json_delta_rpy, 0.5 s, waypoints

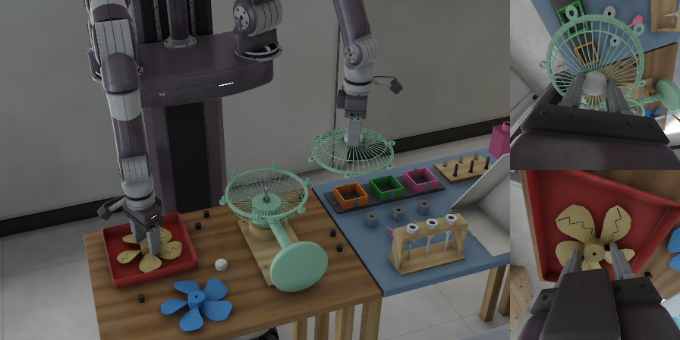R 382 -205 775, -1 0 -100, 90 43 0, 54. L 384 328 967, -1 0 -100, 87 -49 0, 42. Base. Camera 1607 -294 1792, -79 24 -56, 30 95 -3

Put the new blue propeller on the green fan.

{"right": {"position": {"x": 18.9, "y": 9.7, "z": 20.0}, "rotation": {"roll": -0.4, "pitch": -0.1, "yaw": 0.1}}, "left": {"position": {"x": 0.1, "y": 0.4, "z": 0.0}, "rotation": {"roll": 0.3, "pitch": 0.1, "yaw": -0.3}, "grip": 0.34}, "base": {"forward": 0.6, "left": -0.8, "turn_left": 0.0}}
